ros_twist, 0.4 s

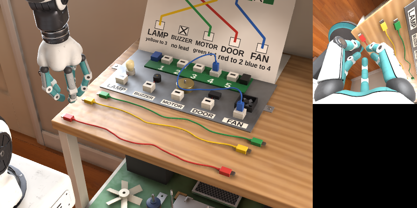R 425 104 910, 0 -2 -100, 2 -100 2, 38, tips 0 -33 146, 17 -5 146, 14 20 147, -14 19 147, -18 -6 147. Base. Camera -264 -532 1583, 68 39 -62, 47 -88 -4

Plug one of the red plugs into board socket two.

twist: {linear: {x: -0.006, y: 0.009, z: -0.034}, angular: {x: 0.00, y: 0.00, z: -0.08}}
gripper: {position: 0.038}
thumb: {thumb_x: 0.000, thumb_y: 0.000, thumb_z: 0.000}
index: {index_x: 0.000, index_y: 0.000, index_z: 0.000}
middle: {middle_x: 0.000, middle_y: 0.000, middle_z: 0.000}
ring: {ring_x: 0.000, ring_y: 0.000, ring_z: 0.000}
little: {little_x: 0.000, little_y: 0.000, little_z: 0.000}
cmd_vel: {linear: {x: 0.000, y: 0.000}, angular: {z: 0.000}}
